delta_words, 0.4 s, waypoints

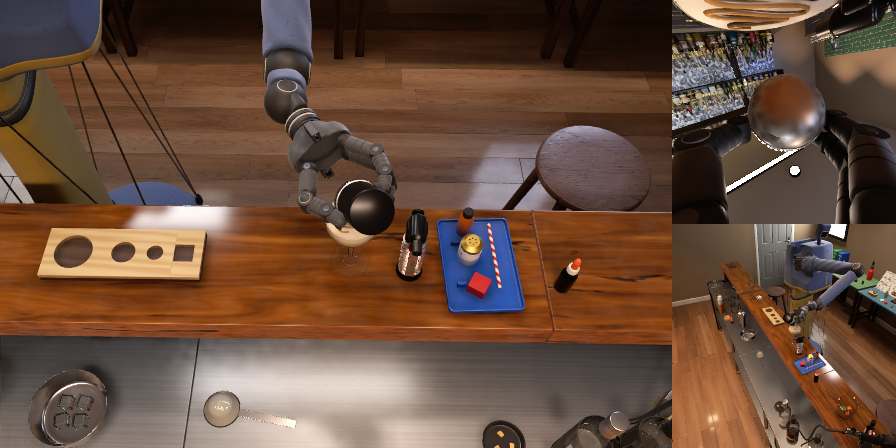R 41 783 548, 48 -8 -87, 84 -23 48, 61, tips 0 -42 176, 15 41 178, -15 41 178. Base. Camera 1308, 0 84 54, 100 0 0

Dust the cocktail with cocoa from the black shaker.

R right 2 up 28 ccw 1 close 15t500521495i500484497m500484497 B500500500
